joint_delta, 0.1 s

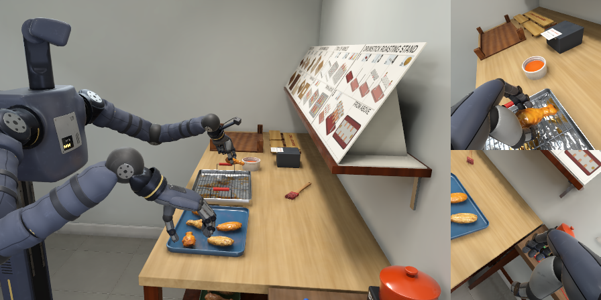R joints 36 51 -13 101 65 -76 -5, 583 -335 1068, 13 6 -99, 90 42 14, 54, tips 15 12 125, 21 81 126, 5 81 126, -13 81 121, -27 84 109. L joints 47 44 -37 92 17 -107 111, 607 421 1006, 31 -1 -95, -1 -100 0, 30, tips 15 -23 124, 24 -66 125, 6 -70 125, -11 -42 56, -22 -42 51. Torso joints 752. Base. Camera 742 -1050 1471, -11 96 -28, 99 11 1

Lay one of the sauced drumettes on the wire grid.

R500500500501500500500499t500500500i500500500m500500500r500500500l500500500 L469483497457474529534486t501488498i499503499m500509497r500500500l500500500 B500500500
